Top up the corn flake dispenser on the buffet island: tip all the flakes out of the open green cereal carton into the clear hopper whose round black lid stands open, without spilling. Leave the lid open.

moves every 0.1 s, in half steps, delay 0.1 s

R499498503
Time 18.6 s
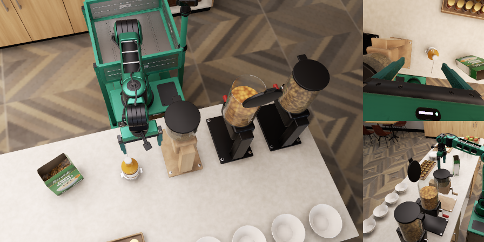C565 R476828375500600500404500473128e460775478

R489494514503504501500
R473486530506510499500
R452478547506520499500
R436472560505530497500
R419472560498538496500
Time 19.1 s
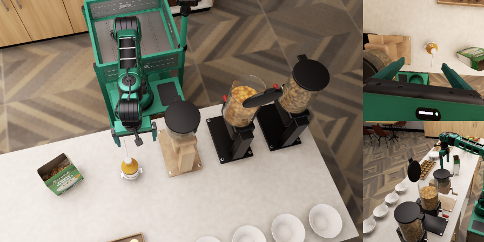C565 R469825382501600504401501484128e459774481

R406480549488546495500
R404494527480550497500
R406508506475552499500
R408524487473552505500
R404536475475552508500
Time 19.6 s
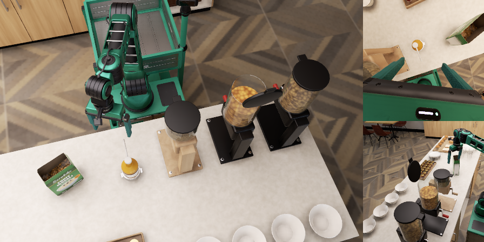C565 R444824389503599487404507528128e454774499

R407544467476550510500
R403548465474548516500
R402550463475544522500
R407550465479538524500
R414546468482532525500
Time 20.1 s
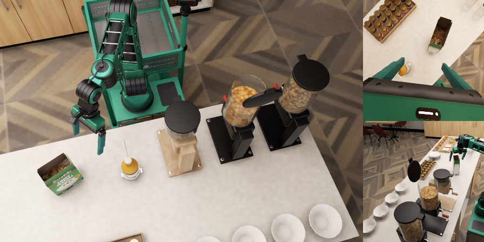C565 R418837380481593469425506566128e452775504

R425538473484524526500
R438530480486516525500
R455520487490510521500
R473510491494506514500
R491504496
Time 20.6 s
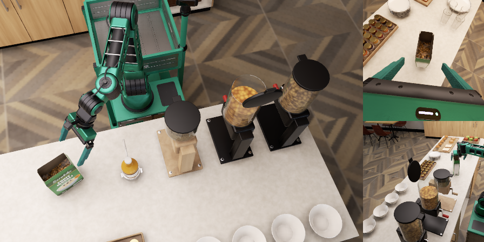C565 R401846375457583464437500578128e454774500

hold
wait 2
R499498503
hold
R498496505
hold
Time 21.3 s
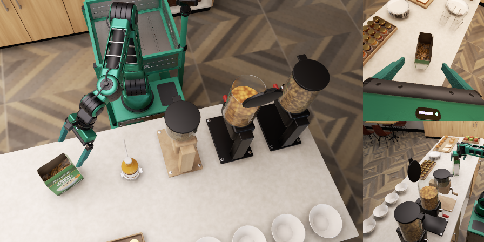C565 R401846374455582464437500578128e454774499

hold
hold
R498500501
R490514494
R481532485500502500500
R470550477
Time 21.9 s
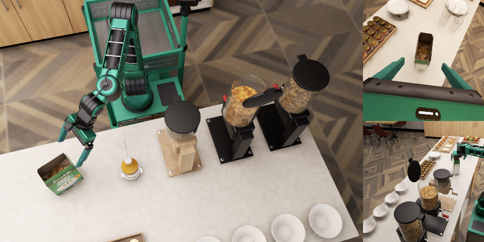C565 R400847374455582464437500578128e454774498

R465560471
R461566468
R462566470498502501500
R464564474
R468554478
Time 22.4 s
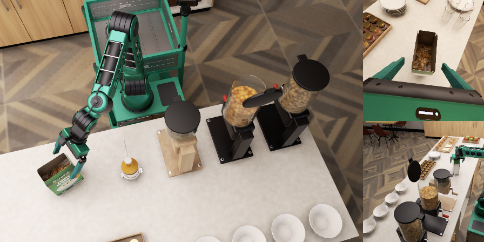C565 R391864365455582465438500579128e455774484

R474542484
R480530488
R490514494
R497504499
hold
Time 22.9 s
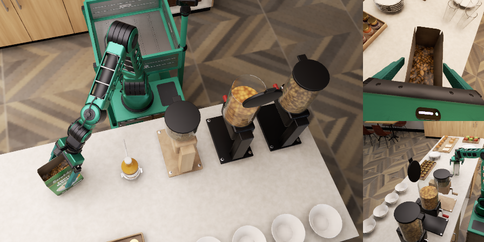C565 R385875361454582465439500579128e455775474

hold
hold
hold
R499498503500500500460
R499498503500500500460
R499498503500500500460
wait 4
R499496503500500500460
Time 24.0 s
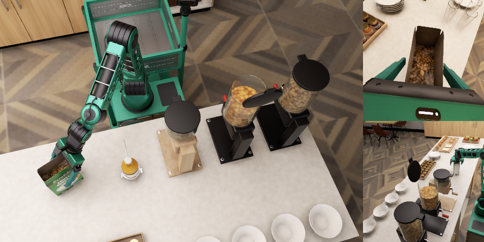C565 R385875361454582465439500579105e455775474

R499496503500500500460
R499498503499500498460
R499498503499500498460
R499498503500500500500
R499498503500500500490
